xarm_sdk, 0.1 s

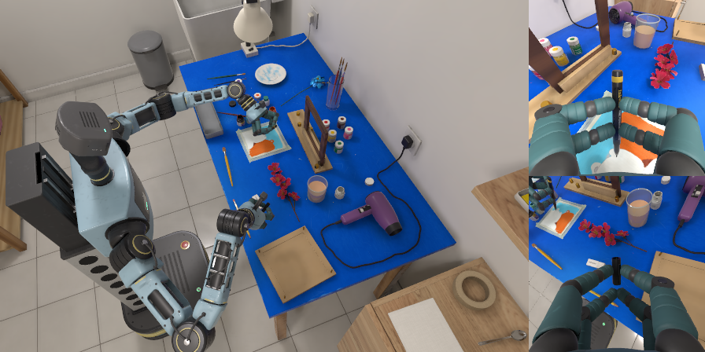R 463 -200 152, 50 40 -77, 45 -88 -16, 6, tips 19 -11 131, 19 11 131, -19 6 130, -19 -6 130. L 651 159 75, 38 -73 -57, -89 -46 0, 2, tips 19 9 107, 19 -9 107, -19 -9 107, -19 10 107. Base. Camera 304 -738 1185, 18 53 -83, 93 -38 -5
right.set_servo_cartesian([463.4, -200.0, 152.3, -168.1, -38.0, 19.7])
right.set_gripper_position(44)
right.move_thumb(18.7, -11.2, 130.7)
right.move_index(18.6, 10.8, 130.9)
right.move_middle(-18.6, 5.9, 130.1)
right.move_ring(-18.6, -5.7, 129.9)
left.set_servo_cartesian([651.0, 159.5, 75.0, -180.0, -55.3, -62.3])
left.set_gripper_position(18)
left.move_thumb(18.6, 9.4, 107.0)
left.move_index(18.6, -9.2, 106.9)
left.move_middle(-18.6, -9.1, 107.0)
left.move_ring(-18.6, 9.5, 107.1)
base.move(0.0, 0.0, 0.0)

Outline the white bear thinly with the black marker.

right.set_servo_cartesian([468.3, -227.1, 148.3, -178.9, -35.0, 24.6])
right.set_gripper_position(0)
right.move_thumb(18.7, -4.2, 127.8)
right.move_index(18.6, -2.0, 125.2)
right.move_middle(-18.6, -3.3, 126.0)
right.move_ring(-18.6, 3.3, 125.2)
left.set_servo_cartesian([651.0, 159.3, 75.4, -179.9, -55.2, -62.3])
left.set_gripper_position(0)
left.move_thumb(18.6, -0.6, 99.7)
left.move_index(18.6, 5.7, 94.6)
left.move_middle(-18.6, 5.8, 94.7)
left.move_ring(-18.6, -6.2, 93.1)
